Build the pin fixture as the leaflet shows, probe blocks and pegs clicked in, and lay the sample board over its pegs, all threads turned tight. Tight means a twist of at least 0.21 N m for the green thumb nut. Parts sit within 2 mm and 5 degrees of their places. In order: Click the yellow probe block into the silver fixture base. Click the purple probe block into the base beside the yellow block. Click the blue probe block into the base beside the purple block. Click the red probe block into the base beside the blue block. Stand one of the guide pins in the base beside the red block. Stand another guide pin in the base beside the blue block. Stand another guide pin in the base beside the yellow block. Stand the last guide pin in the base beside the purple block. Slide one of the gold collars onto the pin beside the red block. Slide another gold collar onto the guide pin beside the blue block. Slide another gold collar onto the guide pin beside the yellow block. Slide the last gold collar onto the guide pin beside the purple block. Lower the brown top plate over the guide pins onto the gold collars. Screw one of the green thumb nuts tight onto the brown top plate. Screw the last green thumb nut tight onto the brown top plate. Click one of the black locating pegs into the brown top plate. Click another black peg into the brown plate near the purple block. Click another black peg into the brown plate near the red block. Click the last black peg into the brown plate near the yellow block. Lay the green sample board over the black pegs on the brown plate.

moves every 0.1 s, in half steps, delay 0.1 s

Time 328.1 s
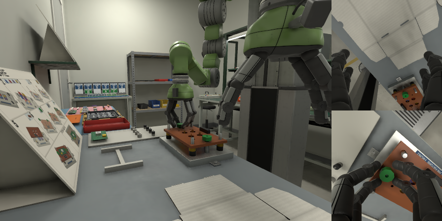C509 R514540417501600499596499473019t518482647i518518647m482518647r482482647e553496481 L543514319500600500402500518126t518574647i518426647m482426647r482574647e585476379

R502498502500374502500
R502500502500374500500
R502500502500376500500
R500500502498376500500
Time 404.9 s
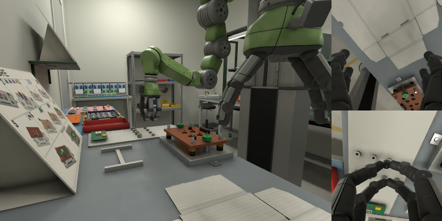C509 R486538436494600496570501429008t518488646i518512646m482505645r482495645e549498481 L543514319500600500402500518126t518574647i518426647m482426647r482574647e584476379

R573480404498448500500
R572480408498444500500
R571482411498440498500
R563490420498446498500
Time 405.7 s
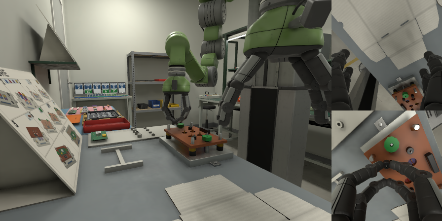C509 R510534404498600494599501483008t518488646i518512646m482505645r482495645e548496471 L543514319500600500402500518126t518574647i518426647m482426647r482574647e584476379

Re503488507
hold
hold
R502498502
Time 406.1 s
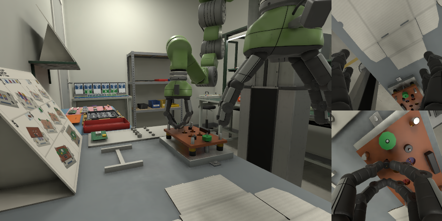C509 R511537403499600494599500484008t518488646i518512646m482505645r482495645e548495471 L543514319500600500402500518126t518574647i518426647m482426647r482574647e584476379

hold
hold
R502500502
R502502500
R502508500
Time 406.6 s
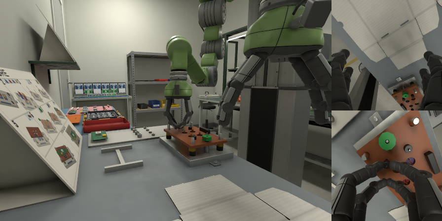C509 R511537403499600493599500484008t518488646i518512646m482505645r482495645e548496471 L543514319500600500402500518126t518574647i518426647m482426647r482574647e584476379

R502512502
R502510502
hold
hold
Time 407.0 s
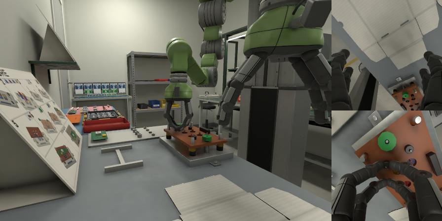C509 R511539402499600493599500484008t518488646i518512646m482505645r482495645e548496471 L543514319500600500402500518126t518574647i518426647m482426647r482574647e584476379

hold
R501504504t500523488i500468482m500471481r500529482
R503508505t500525486i500466480m500469479r500531479
R503516505
R503524505
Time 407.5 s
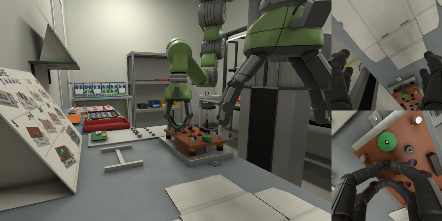C509 R511539403499600493599500484007t518489646i518512646m482505645r482495645e549496472 L543514319500600500402500518126t518574647i518426647m482426647r482574647e584476379

R503524505
R503520505500500500500i500465479
hold
hold
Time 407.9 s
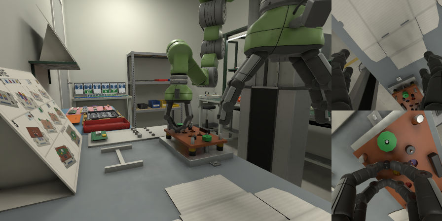C509 R511540402498600493599500484007t518489645i518512645m482505645r482495645e548496471 L543514319500600500402500518126t518574647i518426647m482426647r482574647e584476379

R503510507
R503504507
R503498505
R503496505
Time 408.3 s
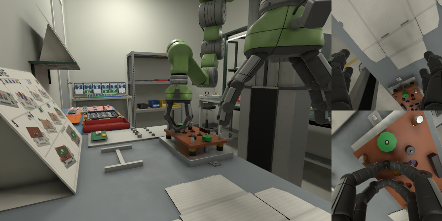C509 R511540402499600494599500484007t518489645i518512645m482505645r482495645e549496472 L543514319500600500402500518126t518574647i518426647m482426647r482574647e584476379

R503496505
hold
R502496502
hold
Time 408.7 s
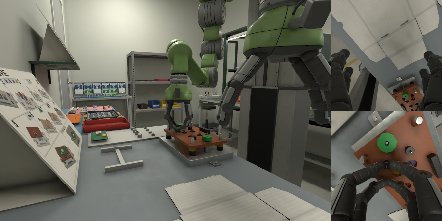C509 R511540403499600493599500484007t518489645i518512646m482505645r482495645e549496472 L543514319500600500402500518126t518574647i518426647m482426647r482574647e584476379

Rt500518491i500472485m500476485r500524485
Rt500506497i500490496m500491496r500509496
Rt500499500i500501500m500501500r500499500
Rt500499500m500501500r500499500
Rt500499500i500501500m500501500r500499500
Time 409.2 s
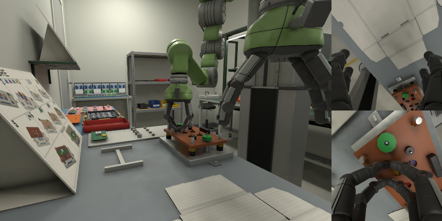C509 R511540403499600493599500484012t518486646i518514647m482507646r482493646e549496472 L543514319500600500402500518126t518574647i518426647m482426647r482574647e584476379

Rt500499499i500501499m500501499r500499499
Ri500501499
Rm500501500r500499500
hold
R502496502t500500501i500500501m500505501r500495501
R502494502m500506501r500494501
Rm500506501
Rt501500501r500497501
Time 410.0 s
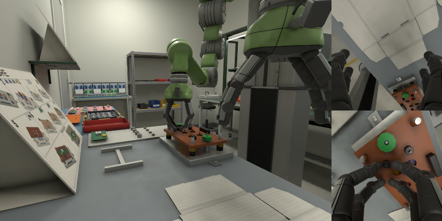C509 R511539403499600493599500484014t518485646i518515646m482511646r482488646e549496472 L543514319500600500402500518126t518574647i518426647m482426647r482574647e584476379

Rm500502500
Rr500499500
Rt500503500i500497500m500497500r500502500
Rt500506500i500495500m500495500r500505500
Ri500495500
R502498502t500500499i500500499m500495500r500505500
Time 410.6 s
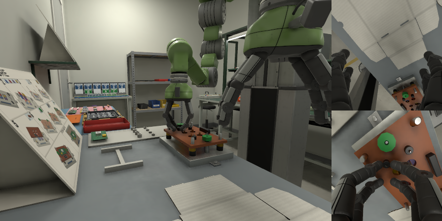C509 R511539403499600493599500484011t519487647i518514647m482513647r482487647e549496472 L543514319500600500402500518126t518574647i518426647m482426647r482574647e584476379

Ri500500499m500495500r500505500
Rm500495500r500505500
Rt500502499i500498499m500499499r500501499
Rt500508497i500490496m500493496r500507496
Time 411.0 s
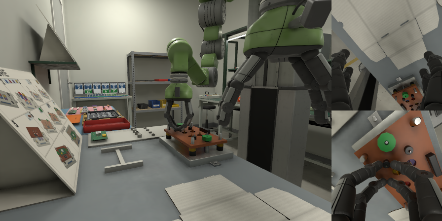C509 R511539403499600493599500484012t519486647i518514647m482507647r482493647e549496472 L543514319500600500402500518126t518574647i518426647m482426647r482574647e584476379

Rt500513495i500483493m500486492r500514492
Rt500515494i500480491m500482491r500518491
hold
R502504502m500484492
R502508502t500509496i500487495m500489495r500511495
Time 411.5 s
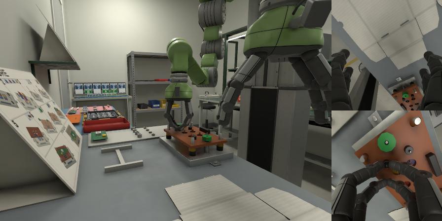C509 R511539403499600493599500484007t519489646i518512646m482505645r482495645e549496472 L543514319500600500402500518126t518574647i518426647m482426647r482574647e584476379

R500510502t500506498i500491497m500493497r500507497
R500512502
Rt500508497i500488496m500491496r500509496
Rt500509496i500487495m500489495r500511495
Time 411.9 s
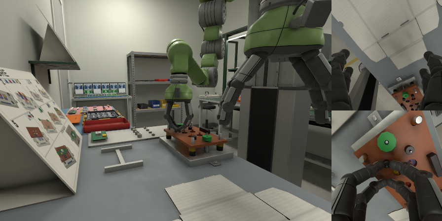C509 R511540402499600493599500484008t519488646i518513646m482506645r482494646e549496472 L543514319500600500402500518126t518574647i518426647m482426647r482574647e584476379

Rt500510496i500485494m500488494r500512494
Ri500484493m500487493r500513493
Rt500508497i500487495m500490495r500510495
R501504504t500503499i500496499m500497499r500503499
R501504504500502500500t500499500i500501500m500501500r500499500
R501504504t500499500i500501500m500501500r500499500
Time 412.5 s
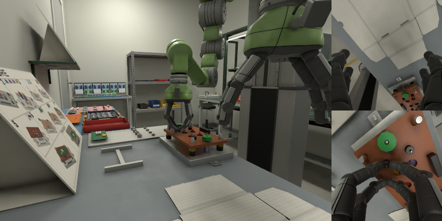C509 R511540402499600493599500484008t519488646i518513646m482506645r482494645e549496472 L543514319500600500402500518126t518574647i518426647m482426647r482574647e584476379

R501502504500498500500t500498500i500502500m500502500r500498500
R501502504498498500500t500498500i500502500m500502500r500498500
R502500502498500500500t500497500i500503500m500503500r500497500
Rt500496500
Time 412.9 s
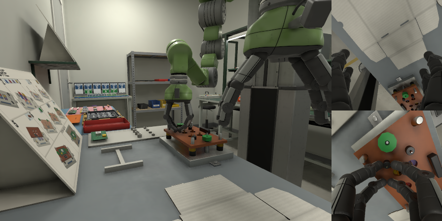C509 R511540403499600493599500484013t519486646i518515646m482508646r482492646e549496472 L543514319500600500402500518126t518574647i518426647m482426647r482574647e584476379

R502498502
R502488502i500499500
R502476502m500502500r500498500
R502480502t500502500m500504500r500496500
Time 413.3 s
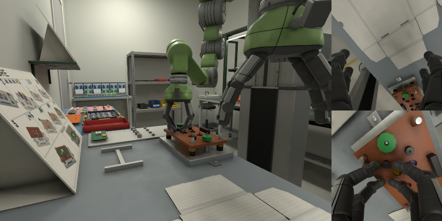C509 R511540403499600493599500483018t519483646i518517646m482510646r482490646e549496472 L543514319500600500402500518126t518574647i518426647m482426647r482574647e584476379

Rm500505501r500495501
R502498502
hold
R498496502t500496500i500503500m500504500r500496500
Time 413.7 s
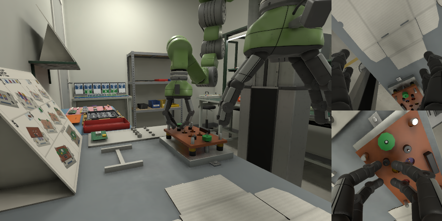C509 R511537403499600493599500483015t519485646i518516646m482515646r482485646e549496472 L543514319500600500402500518126t518574647i518426647m482426647r482574647e584476379

R485486505t500491500i500509500m500509500r500491500
R471474510500496500500t500486500i500514500m500514500r500486500
R456478515502478500500t500484500i500517500m500517500r500483500
R447490519502456500500t500483500i500518500m500519500r500481500
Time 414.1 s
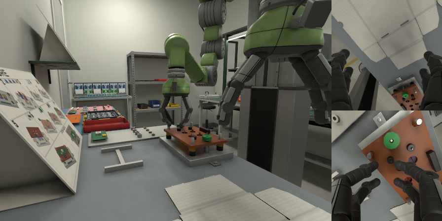C509 R507534404500600493599499486037t519473646i518526646m482525647r482474647e546494470 L543514319500600500402500518126t518574647i518426647m482426647r482574647e584476379

R434498520502436500500t500482500i500518500m500519500r500481500
R423502524502422502500t500482500i500519500m500519500r500481500
R410506527502416502500t500482500i500519500m500519500r500482500
R401508529502416502500t500483500i500519500m500518500r500482500
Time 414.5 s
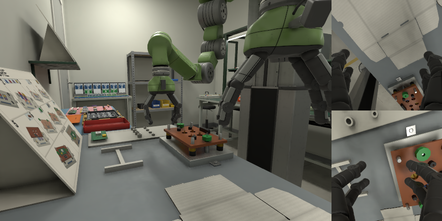C509 R493534408502600495594500533082t519450647i518548647m482548647r482452647e539490467 L543514319500600500402500518126t518574647i518426647m482426647r482574647e584476379

R397508530503416503500t500484501i500518500m500518500r500482500
R394508532501416504500t500486501i500517500m500517500r500483500
R394508532501416504500r500489499
R396508532501416504500t500494499
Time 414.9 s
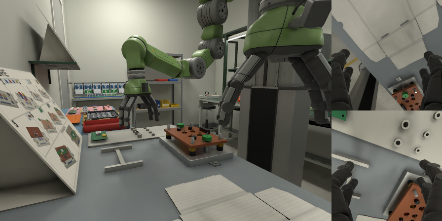C509 R474536413504600498565499576122t519431647i518569647m482569647r482431647e530485464 L543514319500600500402500518126t518574647i518426647m482426647r482574647e585476379

R396508532501414506500
R399508531499414506500t500499499
R412508527499416506500
R425508524499420506500
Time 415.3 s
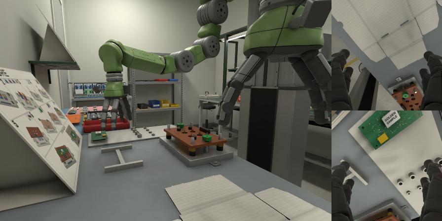C509 R452538419503600500510499599126t519426647i518574647m482574647r482426646e516478461 L543514319500600500402500518126t518574647i518426647m482426647r482574647e585476379

R436510520499434506500
R443514518499452504500
R456524513499474504500
R469528509
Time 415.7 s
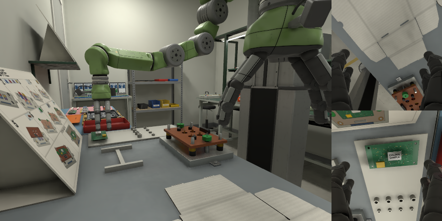C509 R438540423501600501464500593126t519426646i518574647m482574647r482426646e505472460 L543514319500600500402500518126t518574647i518426647m482426647r482574647e585476379

R487520505
hold
R504500501
hold
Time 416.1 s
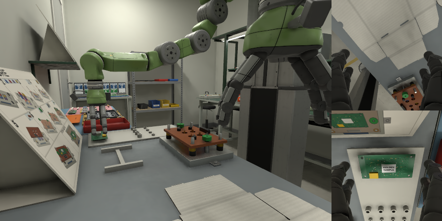C509 R433544424500600500460500592126t519426646i518574647m482574647r482426646e502471459 L542514319500600500402500518126t518574647i518426647m482426647r482574647e585476379

hold
hold
hold
R500512502
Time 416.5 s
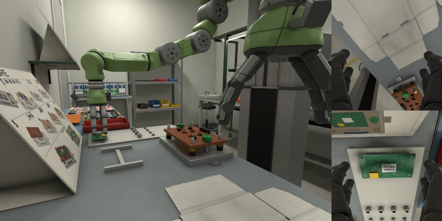C509 R433544424499600500460499592126t519426646i518574647m482574647r482426646e502471459 L543514319500600500402500518126t518574647i518426647m482426647r482574647e585476379

R498526502
R500534502
R500530502
R502518502498500500500
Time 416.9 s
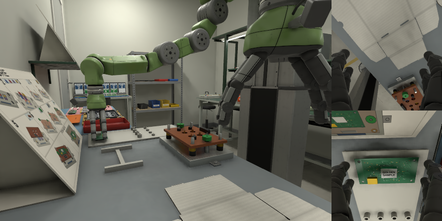C509 R433551424500600500460500592126t519426646i518574647m482574647r482426646e500471459 L543514319500600500402500518126t518574647i518426647m482426647r482574647e585476379

R502504502
hold
hold
hold
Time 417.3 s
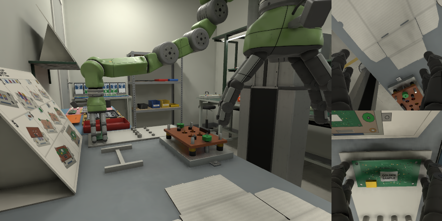C509 R433551425500600500460500592126t519426646i518574647m482574647r482426646e500471459 L543514319500600500402500518126t518574647i518426647m482426647r482574647e585476379

Rt500506500i500494500m500494500r500506500
Ri500489500m500489500
Rm500491499r500505500
Rt500503500i500497499m500498499r500505500
Rt500501501i500499500r500504501
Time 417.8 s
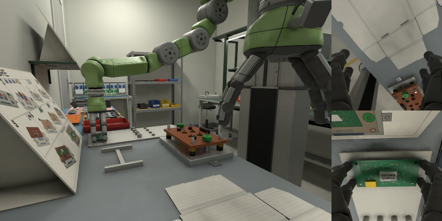C509 R433552424500600500460500592118t519431646i518565647m482565647r482431646e500471459 L543514319500600500402500518126t518574647i518426647m482426647r482574647e585476379

Rt500505502i500493502m500493502r500510502
R502490500i500490503m500490503r500509503
R504476501
R515464497m500492502
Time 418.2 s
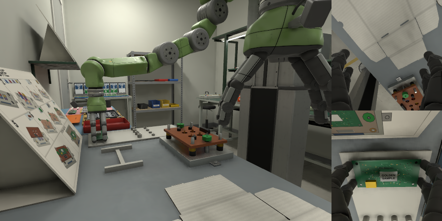C509 R433550424500600500460500592116t519433647i518565647m482565647r482433647e501471459 L543514319500600500402500518126t518574647i518426647m482426647r482574647e585476379

R539460492i500492502m500493502
R565462484
R590468475
R606476468
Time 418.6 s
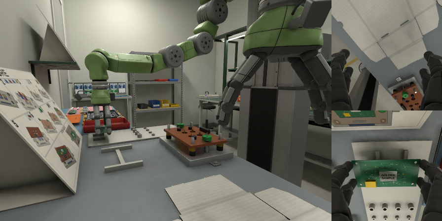C509 R440544422499600499460500592116t519433647i518565647m482565647r482433647e508475460 L542514319500600500402500518126t518574647i518426647m482426647r482574647e585476379

R612480468
R612482468
R612484468
R614484466
